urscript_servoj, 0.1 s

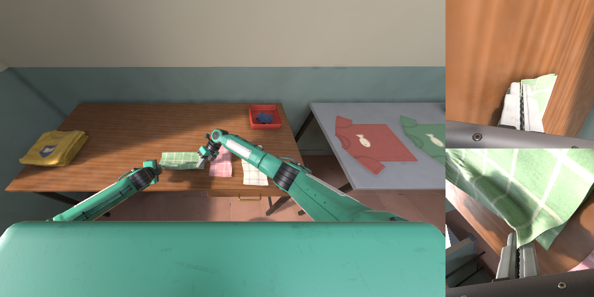R joints 44 2 -63 56 84 -75 4, 533 131 809, -39 57 -72, 39 -61 -69, 2. L joints 3 53 -39 109 3 -50 -27, 524 354 808, 68 6 -73, 73 6 68, 2. Torso joints 757. Base. Head 0 54. Camera 127 2 1538, 58 0 -81, 0 -100 0
servoj([0.7674, 0.0330, -1.1037, 0.9794, 1.4646, -1.3027, 0.0635]) # right
rq_move(251) # right
servoj([0.0540, 0.9172, -0.6890, 1.9032, 0.0492, -0.8699, -0.4645]) # left
rq_move(251) # left
set_torso([0.757])
set_base([0.000, 0.000, 0.0000])
set_head([0.0005, 0.9485])

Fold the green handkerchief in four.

servoj([0.7767, 0.0314, -1.0808, 0.9736, 1.4830, -1.3151, 0.1182]) # right
rq_move(254) # right
servoj([0.0936, 0.9312, -0.6979, 1.9085, 0.1258, -0.8937, -0.4967]) # left
rq_move(249) # left
set_base([0.000, 0.000, -0.0001])
